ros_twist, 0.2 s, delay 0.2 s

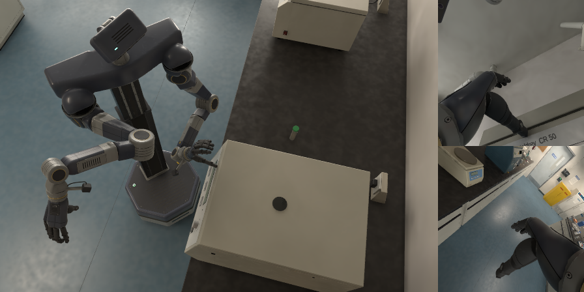R 447 -430 1378, 0 0 -100, 77 -64 0, 96, tips 15 -12 123, 21 106 124, 4 106 125, -13 107 122, -28 104 102. L 439 155 1274, 80 55 23, 19 13 -97, 96, tips 16 20 120, 21 -106 124, 4 -106 125, -13 -107 122, -28 -104 102. Camera 993 -170 2638, -38 25 -89, 52 86 2

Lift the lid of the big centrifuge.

right_twist: {linear: {x: 0.005, y: 0.003, z: -0.001}, angular: {x: 0.00, y: 0.00, z: 0.00}}
right_gripper: {position: 0.096}
right_thumb: {thumb_x: 0.000, thumb_y: 0.000, thumb_z: 0.000}
right_index: {index_x: 0.000, index_y: 0.000, index_z: 0.000}
right_middle: {middle_x: 0.000, middle_y: 0.000, middle_z: 0.000}
right_ring: {ring_x: 0.000, ring_y: 0.000, ring_z: 0.000}
right_little: {little_x: 0.000, little_y: 0.000, little_z: 0.000}
left_twist: {linear: {x: -0.008, y: -0.008, z: 0.032}, angular: {x: 0.23, y: -0.21, z: 0.03}}
left_gripper: {position: 0.094}
left_thumb: {thumb_x: -0.001, thumb_y: -0.009, thumb_z: 0.001}
left_index: {index_x: 0.000, index_y: 0.000, index_z: 0.000}
left_middle: {middle_x: 0.000, middle_y: 0.000, middle_z: 0.000}
left_ring: {ring_x: 0.000, ring_y: 0.000, ring_z: 0.000}
left_little: {little_x: 0.000, little_y: 0.000, little_z: 0.000}
